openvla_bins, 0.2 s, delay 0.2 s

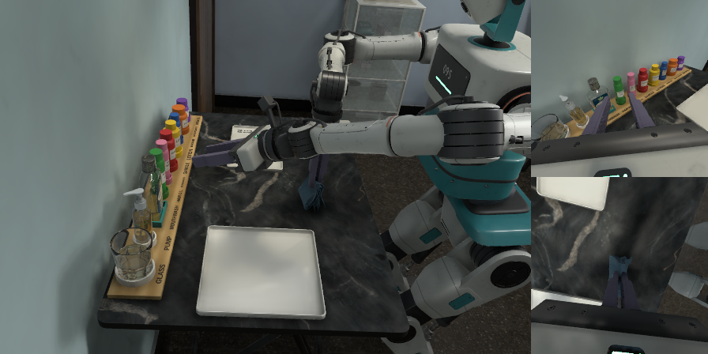R 125 12 1129, -8 82 56, 99 2 11, 7. L -134 -47 998, -82 9 57, 46 -48 75, 44. Base. Camera 710, 7 -82 -56

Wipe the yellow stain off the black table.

133 108 160 128 128 128 10 128 128 128 128 128 128 87 128 128 128
